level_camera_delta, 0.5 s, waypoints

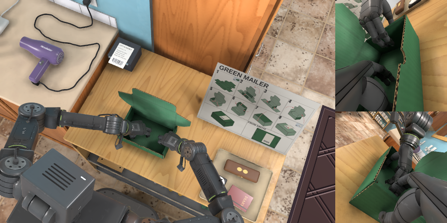R 18 1403 380, -9 98 17, -84 -17 52, 30, tips 13 18 104, 20 60 105, 5 60 105, -8 33 50, -18 33 50. L -97 1436 426, 0 100 1, -98 0 -22, 46, tips 12 -10 105, 20 -69 105, 5 -69 105, -8 -34 55, -18 -33 50. Base. Camera 2230, 2 94 35, 100 -2 0

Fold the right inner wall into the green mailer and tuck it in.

R501495498497497500489t499506500i500494500m500493500r500500506l501500499 L498510500499501500502t502500501i500501500m500497502r500500500l500500500 B500500500
